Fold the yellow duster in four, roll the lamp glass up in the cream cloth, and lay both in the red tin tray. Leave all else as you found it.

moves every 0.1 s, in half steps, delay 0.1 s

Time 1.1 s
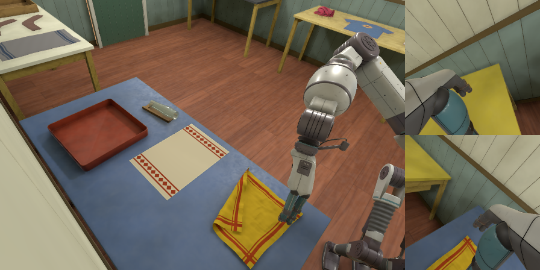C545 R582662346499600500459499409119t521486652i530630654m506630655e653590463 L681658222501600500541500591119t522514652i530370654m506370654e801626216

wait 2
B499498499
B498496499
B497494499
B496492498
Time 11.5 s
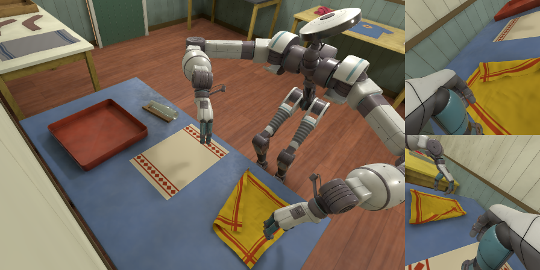C545 R518684433505596474496475403055t521520653i530596655m506596655e501652584 L583705340500600500597500525046t521475653i530409655m506409654e715656384

R535508396511512501500e505490378
R537508396509512502500e513488376
R538510398509514504500e519490378 L500500500
R536508398511514501500e529488373
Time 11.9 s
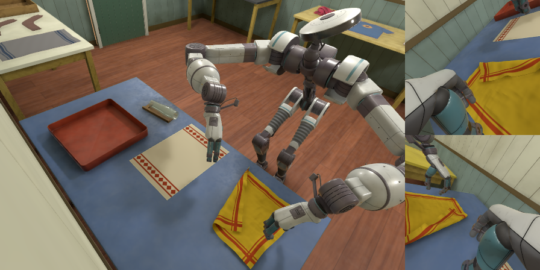C545 R526686410503598483487483402055t521520653i530596655m506596655e502650556 L583705340500600500597500525046t521475653i530409655m506409654e715657384

R535510396511514501500e535486376
R535510396509512504500e544486375
R535510396509512504500e551486379
R536508398509512502500e558484382
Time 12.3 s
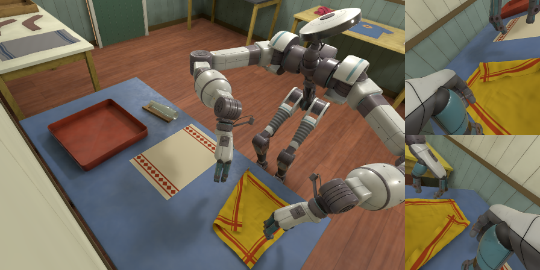C545 R534688388501600491478492403055t521520653i530596655m506596655e510648529 L583705340500600500597500525046t521475653i530409655m506409654e715657384

R535514405509510502500e561490393
R532520414507508502500e561498406
R527528434504502501500e549506432
R521536457502496501500
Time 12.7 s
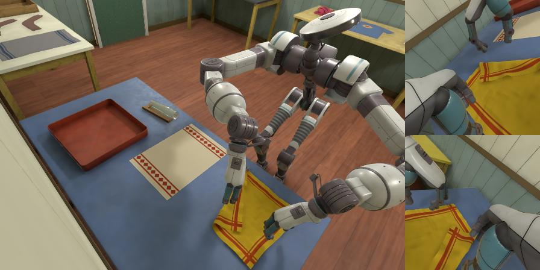C545 R542691367500600499471499404055t521520653i530596655m506596655e523645505 L583705340500600500597500525046t521475653i530409655m506409654e715657384

R512532476499494502500
R507524488498494501500
R501510496
hold
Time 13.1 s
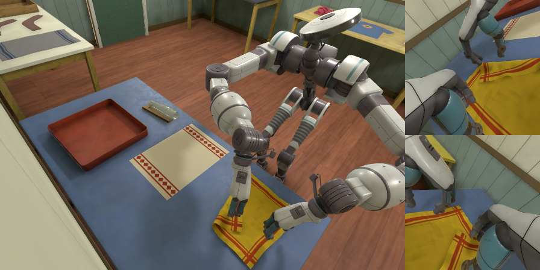C545 R546697361500600500475500403055t521520653i530596655m506596655e529648498 L583705340500600500597500525046t521475653i530409655m506409654e715656384

hold
hold
R504506499500498500500 L505504505
R511514495500494500500 L513510509
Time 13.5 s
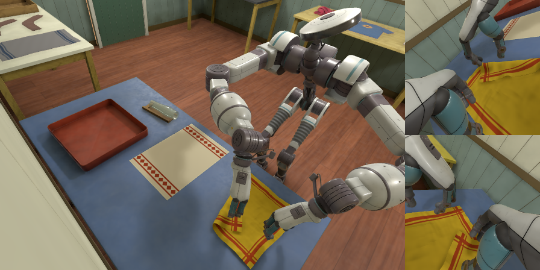C545 R546698361500600500475500403055t521520653i530596655m506596655e529649498 L583705340500600500597500525046t521475653i530409655m506409654e715656384

R523524492500490500500 L521520517
R532532487500486500500 L530528525
R539538485500484500500 L533530528
R539538485500482500500 L530530525
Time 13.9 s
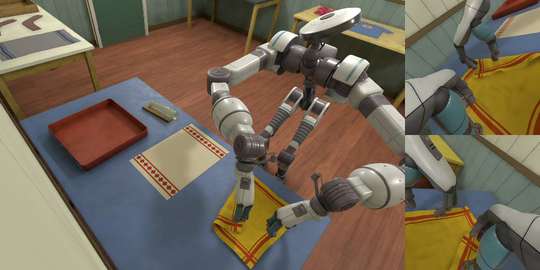C545 R551704358500600500484500401055t521520653i530596655m506596655e531652497 L589710344500600500597500525046t521475653i530409655m506409654e720658386

R535538486500484500500e515520487 L521528517
R530536487499486498500e513516488 L511522509
R520528490499490498500 L504516505
R509522495 L501510502500498500500
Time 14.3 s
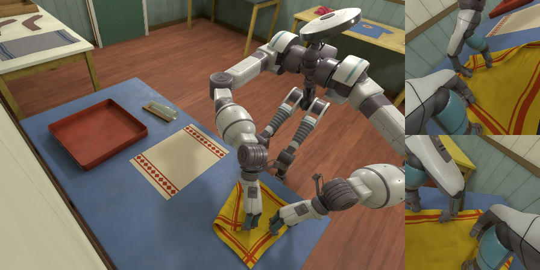C545 R559712355500600500495500400055t521520653i530596655m506596655e534656493 L593715348500600500597500525046t521475653i530409655m506409654e726659387

R504516499498498501500
R500512500 L500508500
hold
Lt502501500
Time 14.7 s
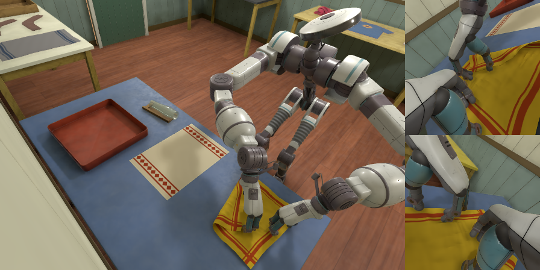C545 R559713355500600499497499400055t521520653i529596655m506596654e535658493 L593715348500600500597500526046t520475653i530409655m506409654e726659387

hold
Lt503501500
Ri501500500 Lt503501501
R498508499
R498506499 Lt503501501
R494502500500504500500
R488500501498506501500i500501500
R480498504498508501500
R474498505500510500500
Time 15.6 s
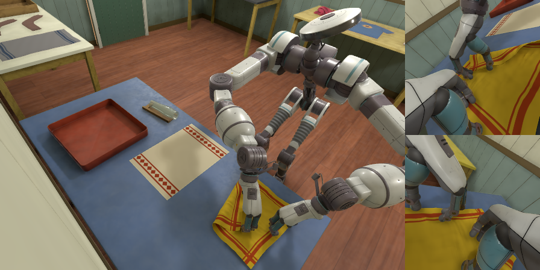C545 R558713355500600498494498400055t522520653i530596655m506596654e534659494 L593715348500600500597500526046t521475653i530409655m506409654e726659387

R471500506500510500500
R470500504500512500500
R471500506500512500500
R471500506500512500500
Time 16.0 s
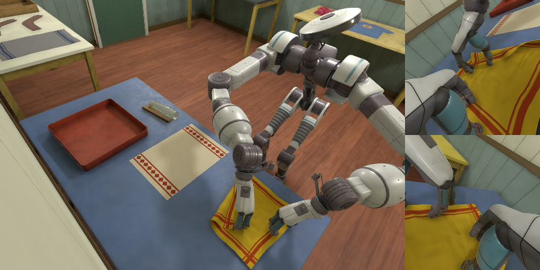C545 R552713357500600498486498401055t522520653i530596655m506596654e532658496 L593715348500600500597500526046t521475653i530409655m506409654e726659387

R478502504500510500500 Lt503502500
R486502502500506500500e497492503
hold
R498500501
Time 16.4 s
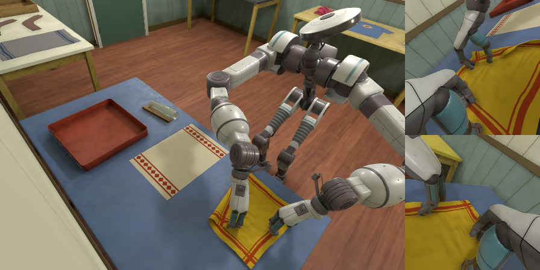C545 R548713358500600498479498402055t522520653i530596655m506596654e531658497 L593715348500600500597500526046t521475653i530409655m506409654e726659387

hold
hold
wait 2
R494500502500502500500 Lt502501501
R488500503500506500500
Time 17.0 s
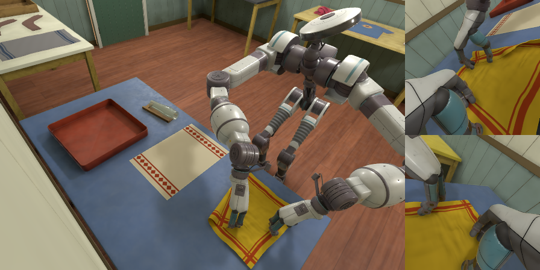C545 R547713358500600498479498402055t522520653i530596655m506596654e531657497 L593715348500600500597500526046t522476653i530409655m506409654e726659387

R479500506500510500500
R472502510500512500500
R465502514500514500500
R461502515500516500500 Lt501501500
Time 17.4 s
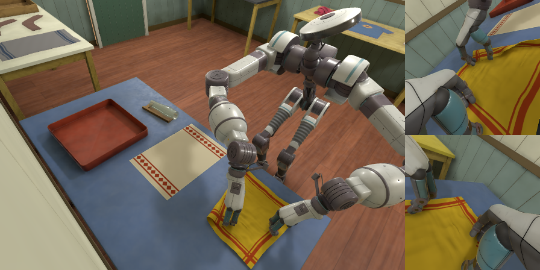C545 R542713360500600498471498404055t522520653i530596655m506596654e529657499 L593715348500600500597500526046t522475654i530409655m506409654e726659387

R461500517500518500500
R462500519502518499500e487490514
R462500519502518501500
R460500522501518502500
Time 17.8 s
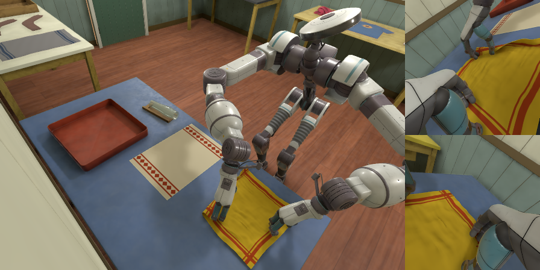C545 R534713364500600498459498409055t522520653i530596655m506596654e526656502 L593715348500600500597500526046t521475653i530409655m506409654e726659387

R463498523500518500500
R463496523500518500500
R467496522500516500500
R472496520500514500500e488490516
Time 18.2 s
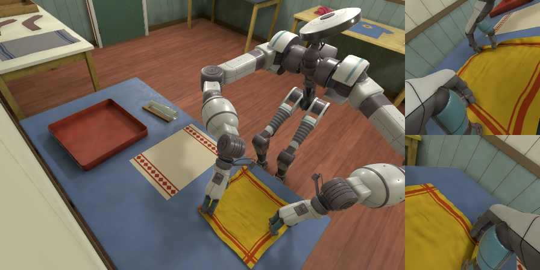C545 R525712369499600498447498415055t522520653i530596655m506596654e523656506 L593715348500600500597500526046t521475653i530409655m506409654e726659387

R480498516500510500500
R484498511501506502500
R493502504502504501500
hold
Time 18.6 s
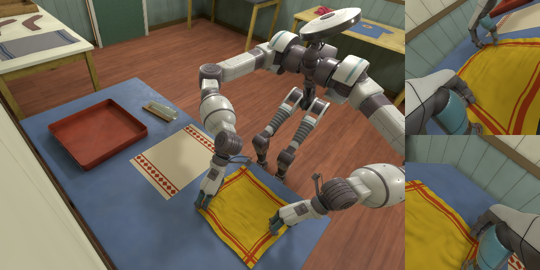C545 R521711372499600498441498419055t522520653i530596655m506596654e521655509 L593715348500600500597500526046t521475653i530409655m506409654e726659387

R501500498500500500500
hold
hold
R497502503500502500500t500501500i500499500m500499500
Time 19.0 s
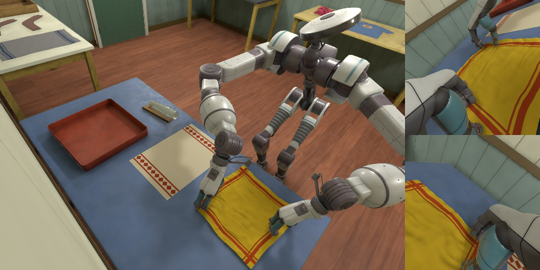C545 R521711372499600498441498419055t522520653i530596655m506596654e521655509 L593715348500600500597500526046t521475653i530409655m506409654e726659387

R490500509500506500500t500504500i500496500m500496500
R484496517500510500500t500503500i500498500m500499500
R484492523502514499500t500508499i500495499m500498499 L500504500
R496486530501516498500t499502500i500498500m500498500 L500498500
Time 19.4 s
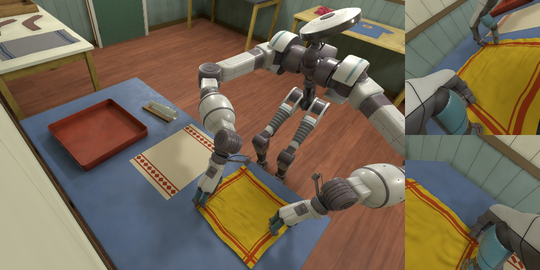C545 R519711375499600498436498423050t522523653i530594655m506594654e520654510 L593715348500600500597500526046t521475653i530409655m506409654e726659387

R516482535501514498500t500503500i500497500m500498500 L500488500
R539482537502514499500t500507499i500494500m500496500e490486515 L498478499500496500500
R558488537502512501500t500500499i499500500m500500501e493484510 L493472496500492500500t499500500
R564500536501510502500t500497500i500502500m500500501e495494505 L485480490500482500500t499499500
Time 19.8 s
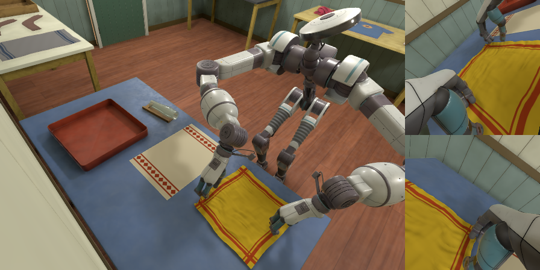C545 R524707383500600499428499430039t522530653i530588654m506590654e518653514 L592712348500600500596500528047t523476654i530409655m506409654e726659387

R561508533500510500500m500501500e497502505 L475488484500474500500
R548508524 L467496480500468500500
R531504514502504499500 L465500481500466500500e467494493
R514504506 L468502482500466500500
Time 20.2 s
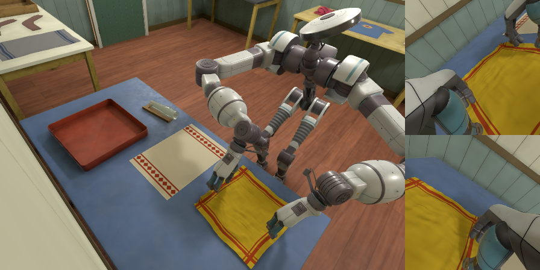C545 R536708389499600498424498435045t522525653i530591654m506591654e516652516 L587709344500600501588500547046t522475653i530409655m506409654e721658386

L470498483498470501500
L479502485498478501500
L485502492498486501500
L495500497500492500500
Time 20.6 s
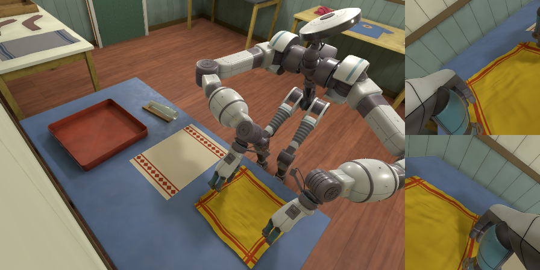C545 R537708389499600499424499435046t522525653i530591654m506591654e517652516 L581709341500600500577500563046t522475653i530409655m506409654e714657384

hold
L500500500
hold
R500500500
hold
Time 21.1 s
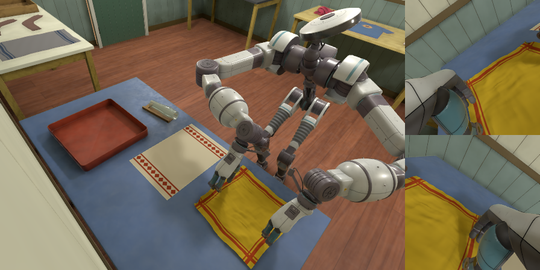C545 R537708389499600499424499435046t522525653i530591654m506591654e517652516 L581709340500600500576500565046t522475653i530409655m506409654e713658384

R500502500 L500504500
R499506498500498500500 L501508502500498500500
R497514497 L502514501
R497520497500498500500 L502518499500498500500
R498522499 L500520500
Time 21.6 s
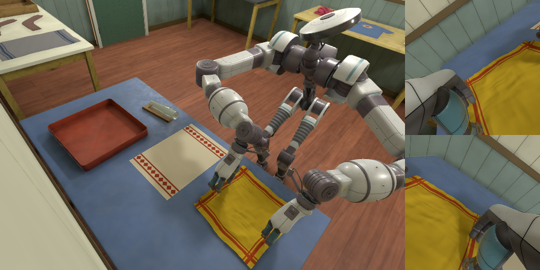C545 R537709389499600499425499434046t522525653i530591654m506591654e517653516 L581711341500600500575500566046t522475653i530409655m506409654e713658384

R499518498500498500500 L500518500
R500514500 L500514500
R500508500 L500510500
R500506500
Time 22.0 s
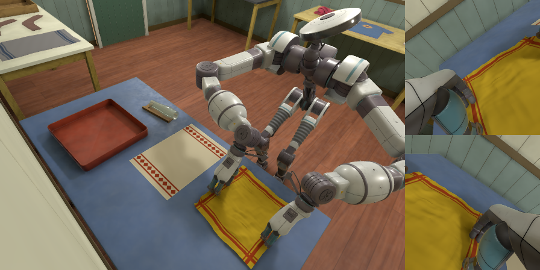C545 R537713389499600499425499433046t521525653i530591654m506591654e517656516 L581715341500600500575500566046t522475653i530409655m506409654e713660384

hold
hold
Rt500503500i500497500m500497500 Lt500496500i500503500m500503500
R501506498t500505500i500496500m500495500 L501506498t500495500i500505500m500504500
Ri500496500 Li500505500m500504500
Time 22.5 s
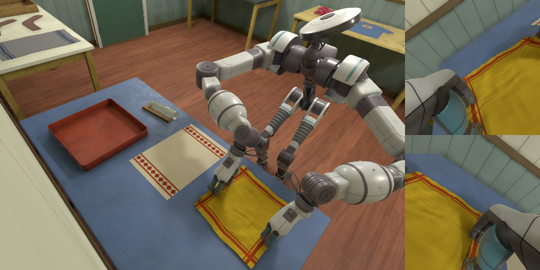C545 R537713389499600499425499433043t521526653i530590654m506590654e517656516 L581715341500600500575500566043t521474654i530410655m506410654e713660384

Ri500496500m500495500 Lt500494500i500505500m500504500
Rt500504500i500496500m500495500 Lt500494500i500505500m500504500
Ri500496500m500495500 Li500505500m500504500
Rt500504500i500496500m500495500 Lt500493499i500505500m500504500
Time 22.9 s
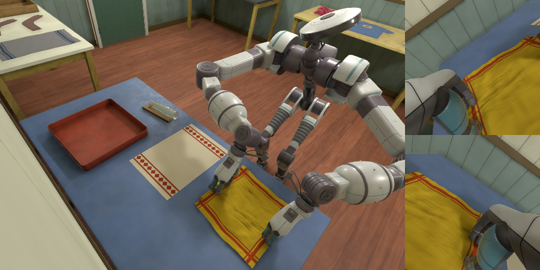C545 R537713388499600499425499433034t521529653i530585654m506584654e517656516 L581715341500600500575500566034t522470654i530416655m506415654e713660385

Rt500504500i500496500m500495500 Lt500493499i500505500m500504500
Rt501505500i500496500m500495500 Li500505500m500504500
Rt501505500i500496500m500495500 Lt500495500i500506500m500504500
Rt501506500i500496500m500495500 Lt500496500i500506500m500504500
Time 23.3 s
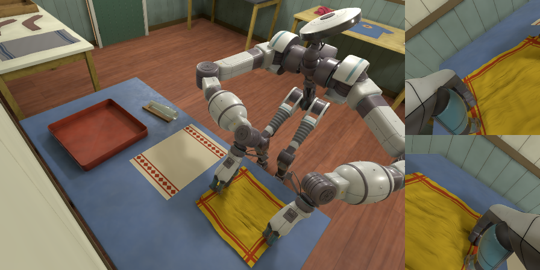C545 R537713388499600499425499433026t521532653i530580654m506578654e517656516 L581715341500600500575500566023t522464653i530422655m506420654e713660385

Rt500506500i500496500m500495500 Lt500496500i500506500m500504500
Rt500506500i500495500m500495500 Lt499494499i500507499m500504500
Rt500506500i500495500m500495500 Li500507499m500504500
Rt500507500i500495500m500495500 Lt500495500i500507499m500504500
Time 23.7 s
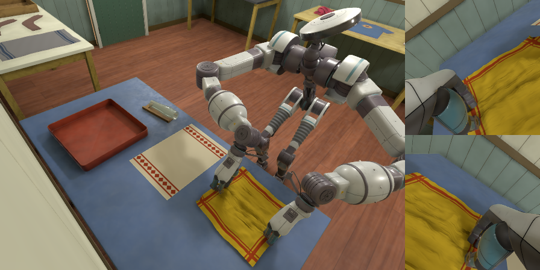C545 R537713388499600499425499433016t521536654i530574655m506572655e517656516 L581715340500600500575500566013t521460653i530428655m506425654e713660385

Rt500507500i500495500m500495500 Lt500496500i500506500m500505500
Rt500508499i500495500m500495500 Lt500495500i500501500m500504500
Rt500508499i500495500m500495500 Lt500493499m500505500
Rt500508499i500494500m500494500 Li500498499m500505500
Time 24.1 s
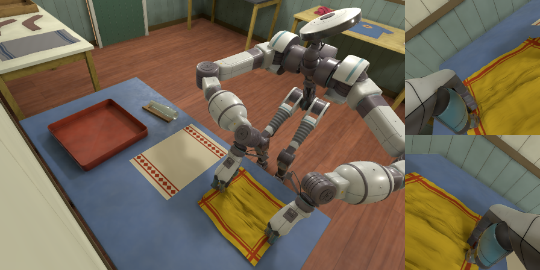C545 R537713388499600499425499433004t521543654i530569655m506566655e517656516 L581715341500600500575500566006t521458654i530432655m506431654e713660385

Ri500494500 Lt500493499m500505500
Ri500494499 Lt500494500m500505500
Rt501510497i500494498m500496498 Lm500505500
Rt501517495i499491496m500494497 Lt500494500i500499501
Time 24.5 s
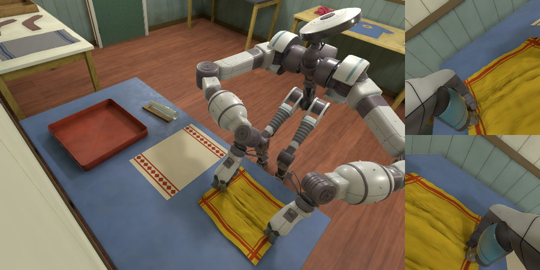C545 R537713388499600499425499433000t521544654i530564655m506562655e517656515 L581715341500600500575500566000t521453654i530430654m506436655e713660385

Rt502522493i499488495m501493496 Lt500492499
Lt500493498i500502500
Lt501486495i500507497m500506497
R498506501m500494497 Lt501481493i500511496m501508496
R498502501 L500504500t502480493i499510496
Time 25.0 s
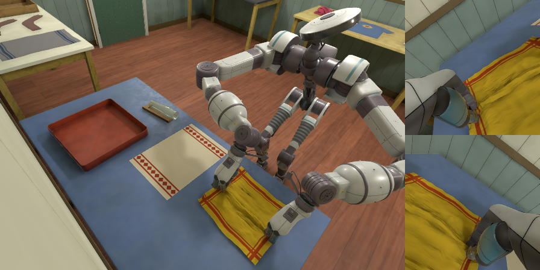C545 R537713388499600499425499433000t521547654i530564655m506561655e517656516 L581715341500600500575500566000t521451654i530431654m506437655e713660385

R498498501502500499500 L500498500
R498488501e500486500 L498488501m500508496e501488498
R498470501e498478501 L500472500
R499456502e497476503 L500456500
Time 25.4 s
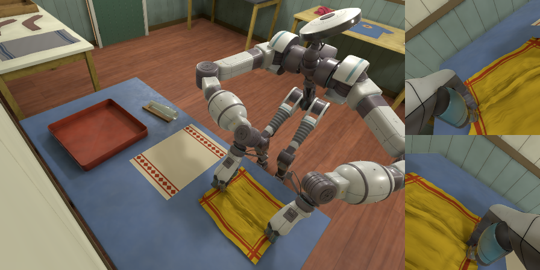C545 R537712388499600500425500433000t521547654i530564655m506561655e517655516 L581714341500600500575500566000t521450654i529432654m506437655e713659384

R501452502e498476501 L502450499m501507497
R500456500e498476501 L502456499
R498466501 L499466498
R498482501 L499480498
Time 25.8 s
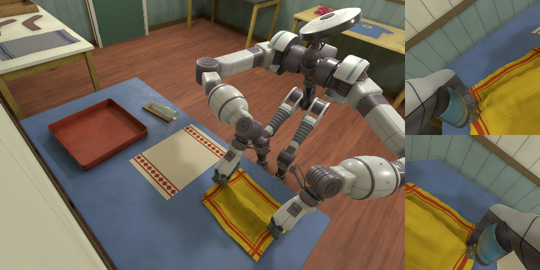C545 R536702389499600499425499433000t521547654i530564655m506561654e517649516 L581704341500600500575500566000t521450654i529431654m505438655e713655384

R500492500
L500498500
hold
hold
R503494503501500498500 L504494505
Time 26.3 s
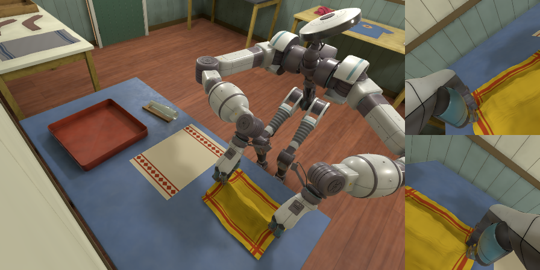C545 R536700389499600500425499433000t521547654i530564655m506561654e516648516 L581701340500600500575500566000t521450654i529432654m506438655e713655384

R509486508 L509486510499498498500
R517472516501500498500 L519472515501498498500
R525462522503500497500 L526462520503500497500
R528458525503500497500 L527458523505502496500
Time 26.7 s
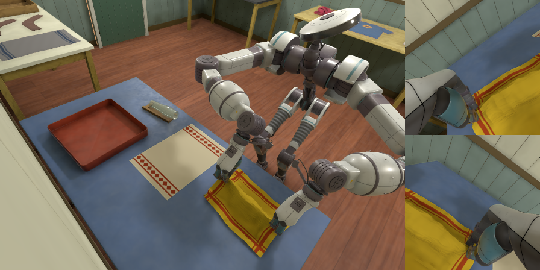C545 R538697391501600500425501433000t521547654i530564655m506561654e516647517 L583698342501600500574499567000t521450654i529432654m506438655e715653384

R527460523503500497500e497474505 L526460524505500495500
R519470517503500497500 L520470519
R512480511503500497500 L513480511501500498500
hold
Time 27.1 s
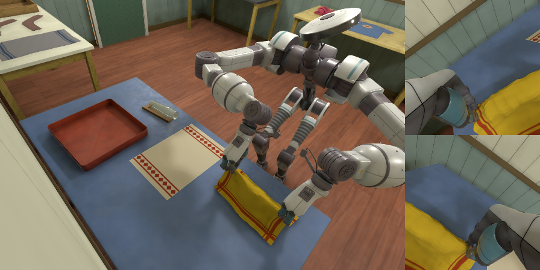C545 R544688396503600502426504433000t521547654i530564655m506561654e515642518 L589690347503600503574496567000t521450654i529432654m506438655e719650385

hold
hold
R500500500 L500500500
hold
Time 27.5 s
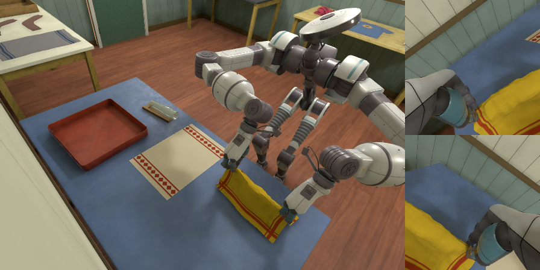C545 R545688396504600503426505433000t521547654i530564655m506561654e515642518 L590689348504600503575495566000t521450654i529432654m506438655e719650385

hold
hold
R510492507 L509492508
R522482521502500499500 L522482521501500498500e522486504
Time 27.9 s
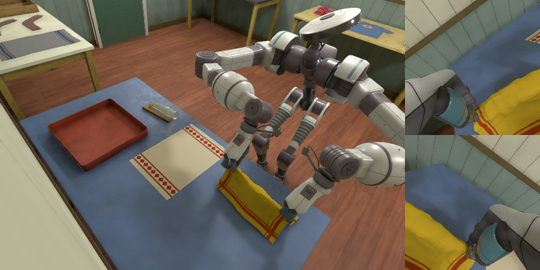C545 R545687396504600503426505433000t521547654i530564655m506561654e515642518 L590689348504600503575495566000t521450654i529432654m506438655e719650385

R539464537503500497500 L541464536503500497500e535480507
R555450549503500495500 L555450549503500497500e549478511
R563448553505500495500 L563448555505500495500
R557454548507500494500 L557452548507500494500
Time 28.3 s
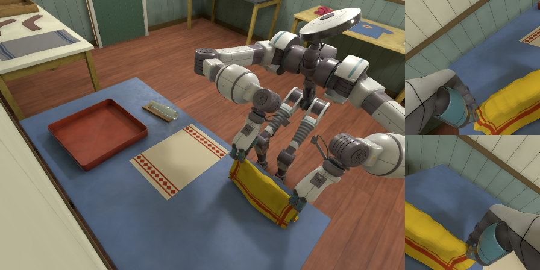C545 R554679405506600505426508434000t521547654i530564655m506561654e514638520 L599681357506600505574492566000t521450654i529432654m506438655e727646386

R530476527510500491500 L530476525508500491500
R498500501511500488500e504494493 L498502499511500487500
R467528472513500486500 L467530472514500484500
R450544454515500485500 L448546456514500484500e420504481
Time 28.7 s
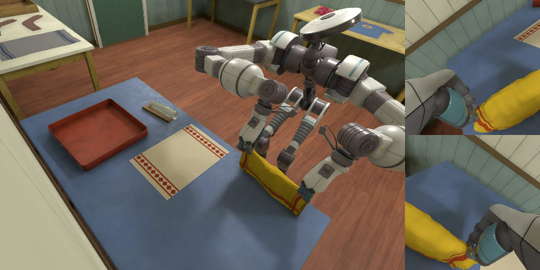C545 R559675409512599511426517434000t521547654i530564655m506561654e515636520 L604677361513599511573483566000t521450654i529432654m506438655e730644387

R447550451514500484500 L445550451512500484500e414504483
R450548454513500486500 L448546455513500486500e415504487
R451546460511500487500 L453544459511500487500
R454542461509500489500 L453542459509500489500
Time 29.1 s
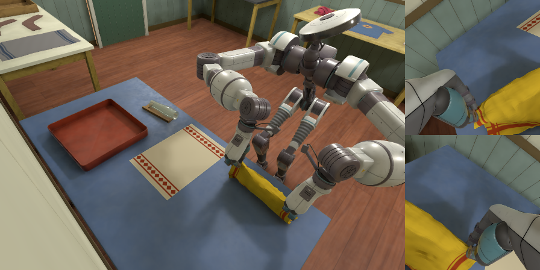C545 R548686399524595522429532437000t521548654i530564655m506561654e517641514 L593687351524595522570467563000t521450654i529432654m506438655e711645383

R456544463507500490500 L456546463509500489500
R461544463507500490500 L459546464507500490500
R464544467508500491500e524514468 L464544467506500490500
R467542470506502492500e523510471 L467542470506500492500
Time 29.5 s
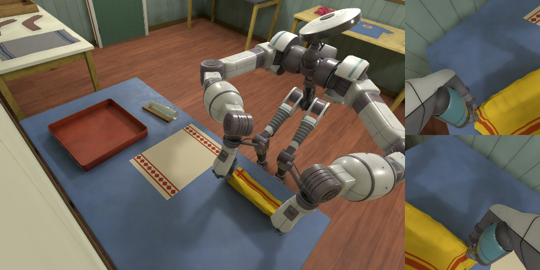C545 R539695392532590529433543440000t521548654i530565655m506561655e522647507 L584697343532590529567457560000t521450654i529432654m505438655e693648382

R468538469504502493500 L467540470506500492500
R467542472507500494500 L467542472504500493500
R467540472507500494500 L467540472504502493500
R471538473505500495500 L471538473504502493500
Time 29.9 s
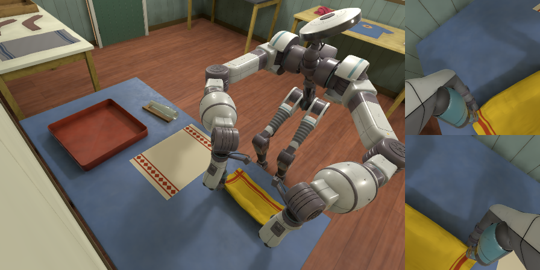C545 R532704385538586534436551443000t521548654i530565655m506561655e529649499 L577705337537586534564450557000t521450654i529432654m506438655e678650384

R478526479503500497500 L478528481503500495500
R487516489501500498500 L487516489501500496500
R495506495500500500500 L495506495499500498500
hold
